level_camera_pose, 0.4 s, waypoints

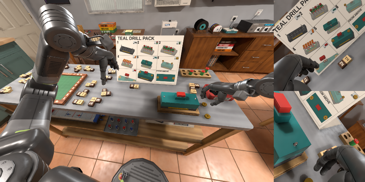R 358 395 292, 1 100 0, -36 0 93, 35, tips 15 22 124, 24 72 125, 6 72 125, -10 40 66, -21 39 60. L -130 247 341, 0 100 -1, -31 -1 -95, 96, tips 15 12 123, 21 -106 124, 4 -106 125, -13 -107 122, -28 -104 102. Base. Head 18 40. Camera 414, -3 73 68, 100 4 0
R590599323501600500464500593035t500500500i500500500m500500500r500500500l500500500 L468562335500600499469499405096t500500500i500500500m500500500r500500500l500500500 B500500500 E500500

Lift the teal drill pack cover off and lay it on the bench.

R580580323500600500483500599035i500501500
